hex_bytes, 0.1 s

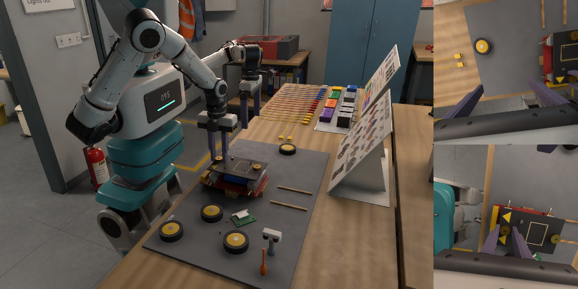R -20 543 949, 0 100 0, 91 0 -42, 34. L 113 482 1147, 0 100 0, -44 0 -90, 128. Base. Camera 658, -2 46 89, 100 5 0

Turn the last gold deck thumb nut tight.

8008008007FD8055B1B01800800800800800800000800800800
